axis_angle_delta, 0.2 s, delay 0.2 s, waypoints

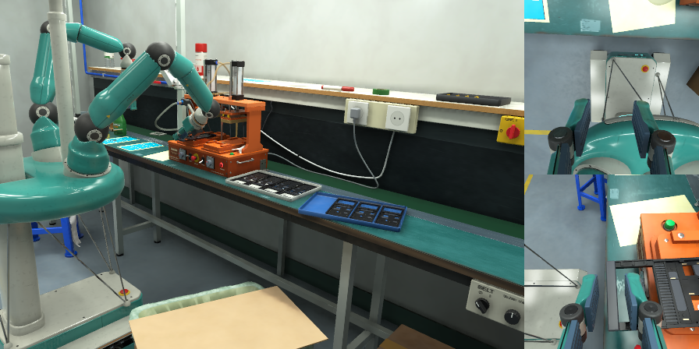R 454 -154 882, -2 82 -57, 100 2 1, 25. L 396 125 979, 0 0 -100, 0 -100 0, 40. Camera -586 -1552 1218, 72 64 -28, 67 -74 4

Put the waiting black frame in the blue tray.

right position: 0.1 0.2 -0.3; rotation: -0.99 -0.02 0.11 4.5; gripper: 2.4
left position: 0.0 0.0 0.0; rotation: -0.42 0.88 -0.22 0.2
